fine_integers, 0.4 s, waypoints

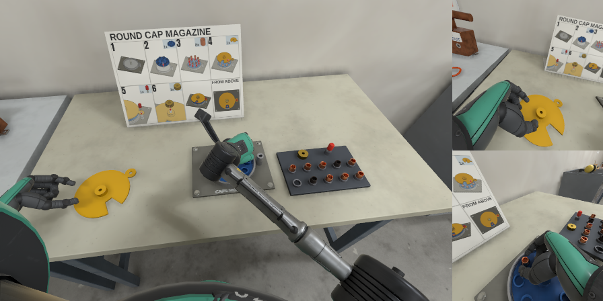R 497 111 44, 43 42 -80, 70 -72 0, 13, tips 16 27 124, 16 67 126, 7 44 67, -10 40 60, -22 40 54. L 248 457 64, 50 -51 -70, -71 -71 1, 27, tips 15 -18 125, 15 -76 126, 6 -43 74, -10 -40 66, -21 -39 60. Base. Head 13 49. Camera 93 18 533, 61 15 -77, 23 -97 -1
49661,11066,4381,-25698,-10433,-8550,1308,1558,2718,12440,1574,6662,12567,663,4391,6686,-989,4022,6039,-2192,4037,5421,24751,45745,6384,24512,-10095,10160,2682,1539,-1785,12458,1513,-7600,12587,619,-4334,7394,-1008,-4029,6594,-2149,-3943,5953,0,0,0,2349,8479

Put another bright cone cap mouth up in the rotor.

49693,10987,4929,-25695,-10434,-8550,1393,1458,2618,12440,1497,6752,12562,663,4191,7186,-990,4024,6413,-2050,3877,5891,24748,45743,6386,24512,-10095,10160,2671,1543,-1790,12459,1510,-7581,12588,664,-4321,7382,-1009,-4027,6600,-2126,-3954,5953,-4,-3,0,2349,8479
